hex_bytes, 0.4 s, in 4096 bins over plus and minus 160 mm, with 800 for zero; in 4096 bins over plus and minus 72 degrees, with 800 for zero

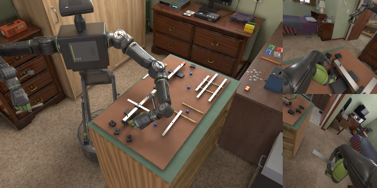R -644 915 830, 0 100 0, 53 0 -85, 3, tips 18 33 106, 18 58 108, 6 45 63, -10 42 56, -22 42 51. L -71 1000 816, -46 71 54, 76 0 65, 24, tips 15 -20 124, 15 -74 125, 6 -44 74, -10 -40 66, -21 -39 60. Base. Camera 1926, -2 70 72, 100 3 0

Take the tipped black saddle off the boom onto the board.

800800800800800800FF98008008008008008008008008008008008008008008007387FF8C4800800800BF2800800800800800800800800800800800800800800800800800800
